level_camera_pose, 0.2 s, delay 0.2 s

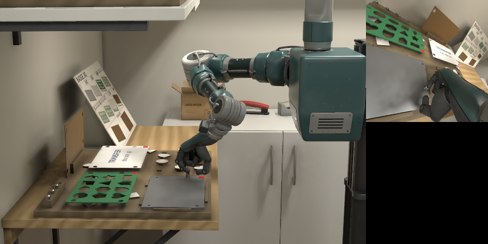R 25 536 1648, 0 100 0, -84 0 54, 10, tips 17 29 106, 18 64 108, 6 44 73, -10 41 64, -21 39 58. Base. Camera 571, 0 23 97, 100 1 0
R506634662500600500416500554010t500500500i500500500m500500500r500500500l500500500 B500500500

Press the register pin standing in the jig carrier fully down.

R506637662500600500416500554010m500500501r500500502l500500501
